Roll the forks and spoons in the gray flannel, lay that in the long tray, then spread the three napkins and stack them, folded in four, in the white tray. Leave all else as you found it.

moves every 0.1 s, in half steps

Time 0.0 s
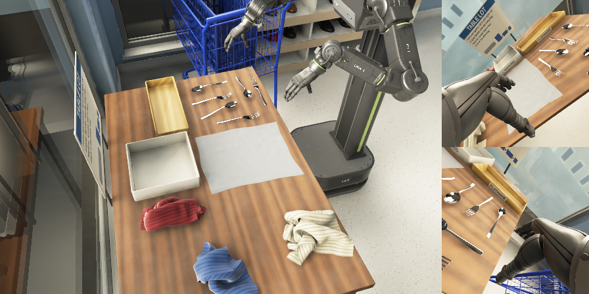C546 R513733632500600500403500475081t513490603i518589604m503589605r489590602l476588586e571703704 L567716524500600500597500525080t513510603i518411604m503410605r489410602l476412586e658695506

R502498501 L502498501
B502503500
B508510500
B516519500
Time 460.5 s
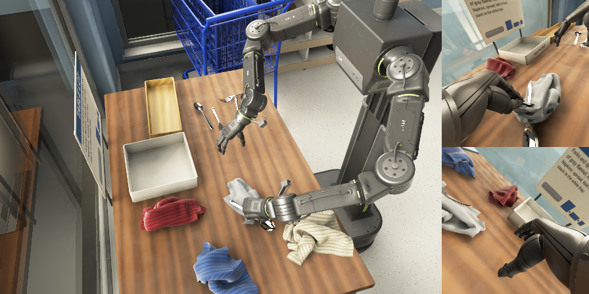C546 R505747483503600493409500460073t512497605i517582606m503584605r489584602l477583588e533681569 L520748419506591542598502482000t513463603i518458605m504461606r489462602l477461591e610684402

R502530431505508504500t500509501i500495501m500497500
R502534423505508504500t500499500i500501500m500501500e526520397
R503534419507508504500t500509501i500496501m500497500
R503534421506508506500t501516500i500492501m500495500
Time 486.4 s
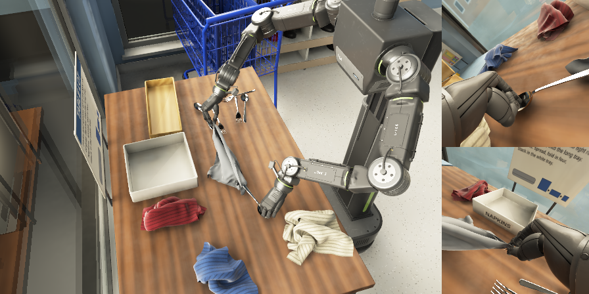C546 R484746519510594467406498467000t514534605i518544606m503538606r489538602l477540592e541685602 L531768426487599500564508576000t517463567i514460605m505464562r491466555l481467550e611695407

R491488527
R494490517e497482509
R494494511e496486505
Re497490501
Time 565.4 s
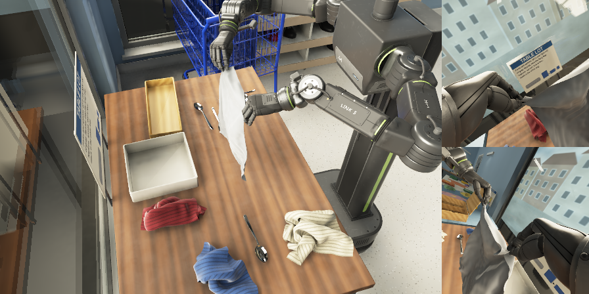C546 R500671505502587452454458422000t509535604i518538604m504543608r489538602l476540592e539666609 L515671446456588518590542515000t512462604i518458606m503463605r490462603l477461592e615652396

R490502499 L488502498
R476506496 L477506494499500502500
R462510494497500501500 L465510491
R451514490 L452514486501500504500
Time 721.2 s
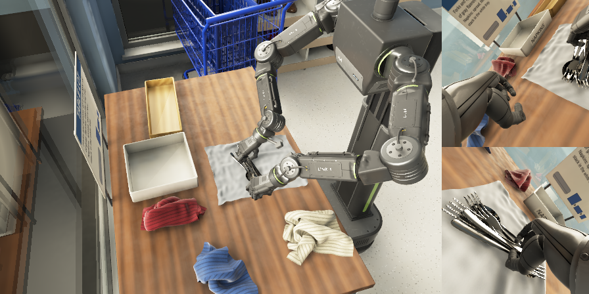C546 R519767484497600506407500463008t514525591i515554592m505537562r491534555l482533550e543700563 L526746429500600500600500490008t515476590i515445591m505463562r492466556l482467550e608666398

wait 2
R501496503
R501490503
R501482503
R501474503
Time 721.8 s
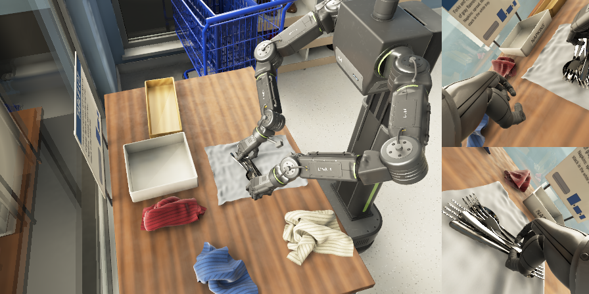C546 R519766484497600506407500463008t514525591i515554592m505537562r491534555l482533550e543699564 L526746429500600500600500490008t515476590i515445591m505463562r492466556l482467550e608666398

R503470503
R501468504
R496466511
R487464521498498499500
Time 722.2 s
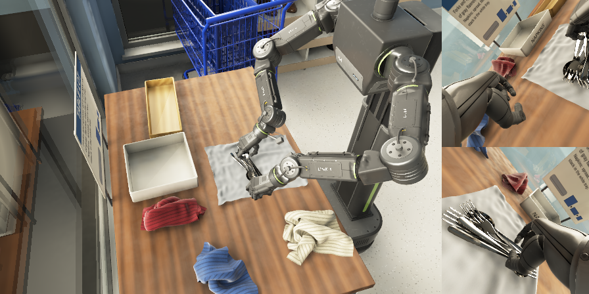C546 R519761485497600506407500463008t514525591i515554592m505537562r491534555l482533550e541698565 L526746429500600500600500490008t515476590i515445591m505463562r492466556l482467550e608666398

R472462541
R457462560497496497500e479466563
R443462576497494497500e480460580
R436460586495494496500e484456587
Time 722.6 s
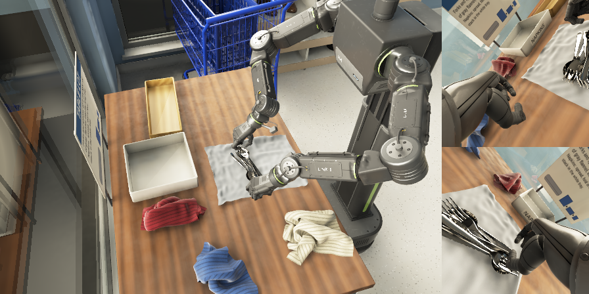C546 R512754493498600505408500461008t514525591i515554592m505537562r491534555l482533550e538693575 L526746429500600500600500490008t515476590i515445591m505463562r492466556l482467550e608666398

R435462590494494498500e489458591
R434460592494494498500
R435462588496494499500
R439464583496494499500
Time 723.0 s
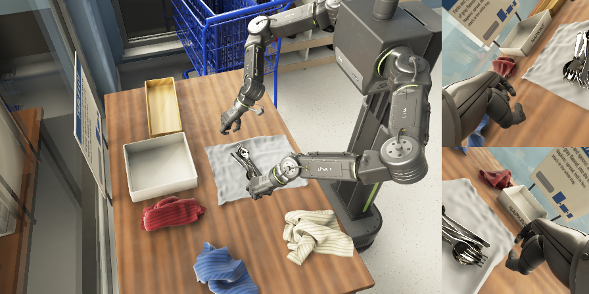C546 R501748508499600502409500458008t514525591i515554592m505537562r491534555l482533550e537686590 L526746429500600500600500490008t515476590i515445591m505463562r492466556l482467550e608666398

R450470568496494499500
R465478549
R482488530
hold
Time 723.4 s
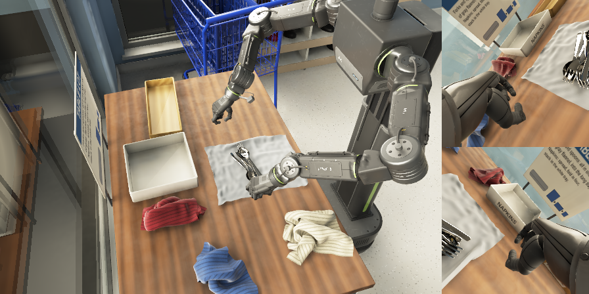C546 R494744517500600500410500455008t514525591i515554592m505537562r491534555l482533550e538682598 L526746429500600500600500490008t515476590i515445591m505463562r492466556l482467550e608666398

hold
hold
R502498501
Rt500497504i499504505m500500504r500499501
Rt500488511i499515512m499501518r500498510l501498505
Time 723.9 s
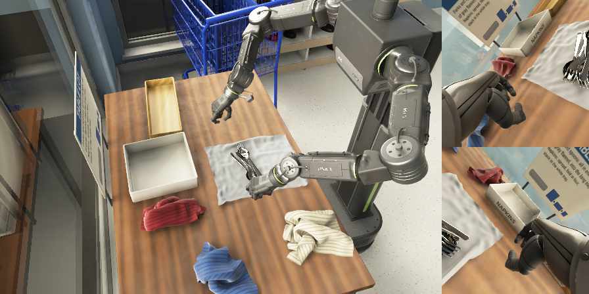C546 R494744517500600500410500456010t514523593i514556595m505536565r491533556l482533550e538682598 L526746429500600500600500490008t515476590i515445591m505463562r492466556l482467550e608666398

Rt499475513i501527512m498524537r499507532l501500521
Rt501472509i502527507m498546537r498537545l498520538
Rt499477502i504520500m499545523r498552536l493550532
Rt499488499m500529507r499544515l494553514
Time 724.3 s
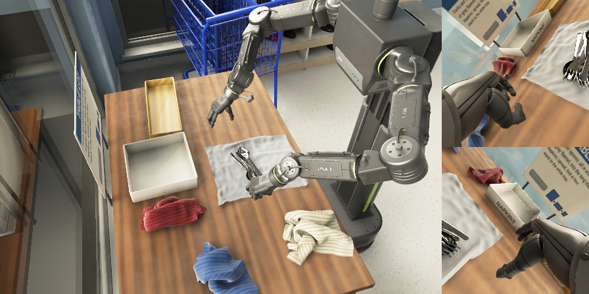C546 R494744517500600500410500456077t514493604i517587605m503580606r489573604l478564592e538682598 L526746429500600500600500490008t515476590i515445591m505463562r492466556l482467550e608666398

Rt498494499m500515500r500523501l496533499
Rr500512498l500512496
Rl500505497
Lt500502502i499498503m500500502
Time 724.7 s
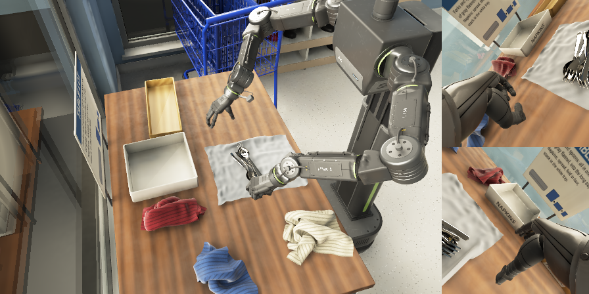C546 R494744517500600500410500456081t513490603i517586605m503590605r489590603l477585587e538682598 L526746429500600500600500490008t515476590i515445592m505463562r492466556l482467550e608666398

Lt500508509i499489510m499499512r500501505l500501501
Lt500519514i499478514m498485532r499497525l501503514
Lt501527511i502471509m498458539r497471544l498488535
Lt498526504m499451528r495449539l494459538
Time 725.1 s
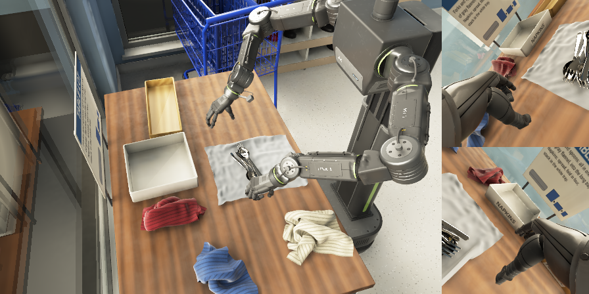C546 R494744517500600500410500456081t513489603i517586605m503590605r489590602l477585587e538682598 L526746429500600500600500490058t515499605i514417606m503439601r489454593l482465577e608666398

Li504489498m500467511r498449520l493447521
Lm500483501r501470503l495460502
Lt499503499m500492499r502487498l500481495
Ll501493497
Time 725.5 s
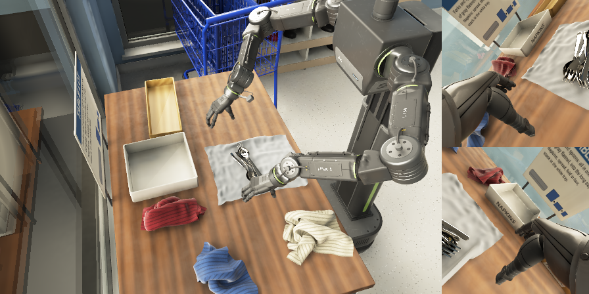C546 R494744517500600500410500456081t513489603i517586605m503590605r489590602l477585587e538682598 L526746429500600500600500490080t513510603i517415605m503412605r489412603l476416588e608666398

R500500500t500509501i500497500m500495500r500495500l500495502 L499500504500498500500t500492501i500502500m500505500r500503499l501512504
R497504497500502500500t500514501i500492500m500490500r500490500l500491504 L489504507500496500500t500486501i500508500m500513500r500510500l500508504
R491512489500504500500t500515501i500491500m500488500r500489500l500488504 L474510515500492500500t500485501i500509500m500513501r500512500l500508503
R483524480500508500500t500512500m500488500r500489500l500493502 L455520523500486500500t500488500m500512500r500512500l500507501
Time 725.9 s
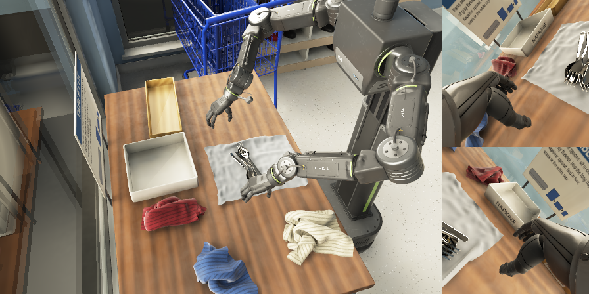C546 R493745516500600500410500457061t513504605i517576606m503579605r489580603l477572592e538683597 L523747430500600500600500493060t513496605i517424606m503424605r490422602l477425591e606666399

R476532469498510499500t500505500i500492499m500488500r500489500l500496500 L438528530499480502500t500495500i500507499m500511500r500512500
R471540465497512501500t500506500i500491500m500490500r500489500l499500499 L425532536499478502500t500494500i500509500m500505500r500505500l500505500
R470542463499512502500t500505500i500497500m500495500r500496500l499502499 L420534539499476502500t500495500i500503500m500505500r500505500e417536553
R470542463499512502500t500504500i500496500m500497500r500496500l499503498 L417534540499474504500i500504500r500503500e415536560
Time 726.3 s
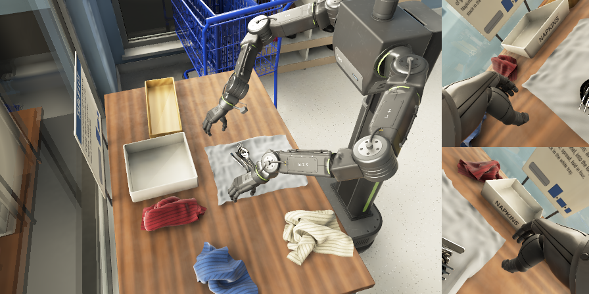C546 R488752510500600500407500463045t513511605i517569606m503568605r489569603l478568593e537687589 L511753436500600500600500506045t513489605i517431606m503432605r490431602l477431592e595672405

R470540463499512502500t500506500i500497500l499501498 L420534539499474504500t500495500
R475540467499512502500t500499500i501500500r500499500l499503499 L427534535499478504500t500501500i500500499r500501500
R480538472499510504500t500499500i500499500r500499500l500500498e502518442 L442534529499482502500t500501500i500501500r500501500
R487536483l500500499 L464534520499488502500t500501500
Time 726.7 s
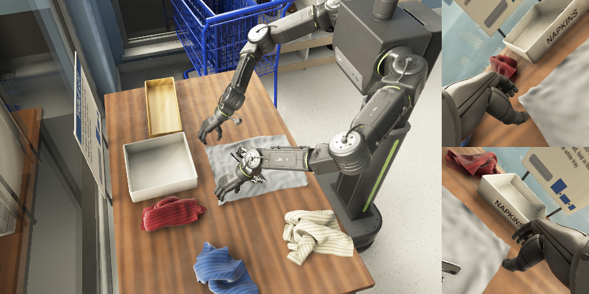C546 R483759505500600499405499469043t513512605i518568606m503567605r489567603l477569592e537690579 L499759442499600500598500518042t513488605i517432605m503434605r490433602l477431592e583678415

R494536492499504502500 L482534511
R501534498 L494532504
R502532501 L499532502
R502530501 L501530503
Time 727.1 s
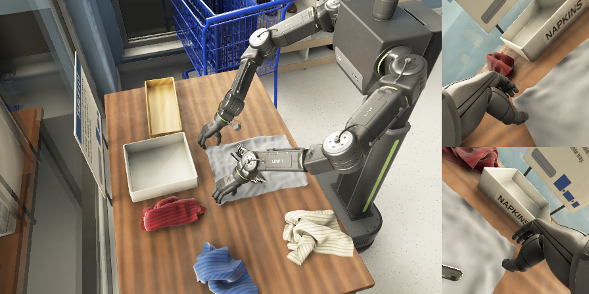C546 R483765504499600499405499470043t513512605i517567606m503567605r489567603l477569592e538693575 L497765442499600500598501520042t513488605i517433606m503434605r490433602l477431592e580682420

R502528501 L502528501
R502522501 L502522501
R502514501 L501514503
hold
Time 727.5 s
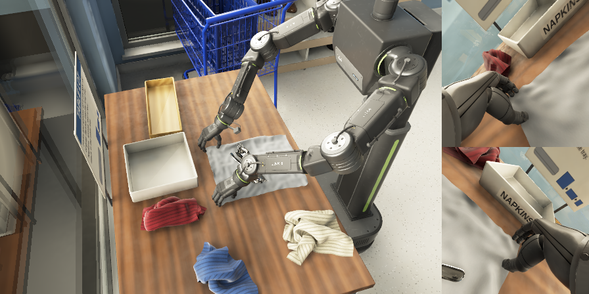C546 R483768504499600499405499470043t512511604i517567606m503567605r489567603l477569592e539695573 L497768442499600500598501520042t512488605i517433606m503434605r490433602l477431592e580685421

Rt500501500 L502502501
hold
hold
Rt500505500i500495500m500496500r500495499l500496500 Lt500496500i500505500m500505500r500505500l500504500
Rm500495500l500495500 Lt500495500l500505500
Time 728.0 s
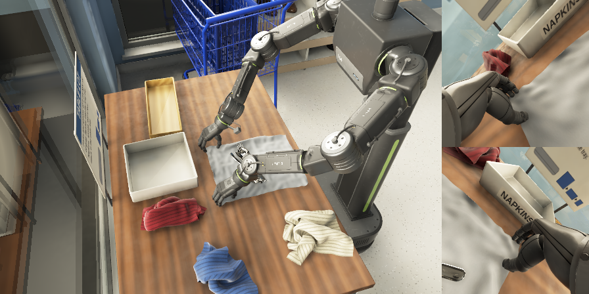C546 R483768504499600499405499470040t512512604i517564606m503565605r489564602l477566592e539695573 L497768442499600500598501520039t512487605i517436606m503436605r490435602l477434592e580685422

Ri500494500m500495500r500495500l500495500 Li500506500m500505500r500505500
Rt500505500i500494500m500495500r500495500l500495500 Lt500495500i500506500m500505500r500505500l500505500
Ri500494500m500495500r500495500l500495500 Lt500495500i500506500m500505500r500505500l500505500
Rt501505500i500494500m500495500r500495500l500495500 Li500506500m500505500r500505500l500505500
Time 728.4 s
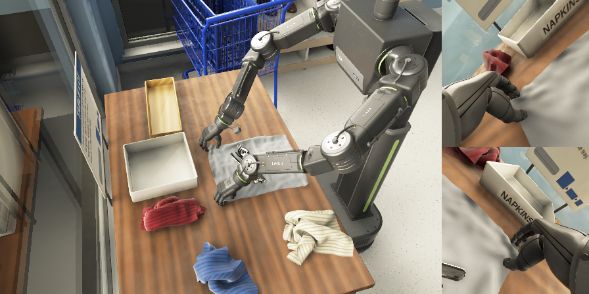C546 R483768504499600499405499470031t512514605i517557606m503559605r489558602l477560592e539695573 L497768442499600500598501520028t512484605i517442606m503442605r490442602l477440592e580685422

Rt501505500i500494500m500495500r500495500l500495500 Lt500495500i500507500m500505500r500505500l500505500
Rt501506500i500494500m500495500r500495500l500495500 Lt500494500i500507500m500505500r500505500l500505500
Ri500493500m500495500r500495500l500495500 Li500507500m500505500r500505500l500505500
Rt500506500i500494500m500495500r500495500l500495500 Lt500493500i500506500m500505500r500505500l500505500
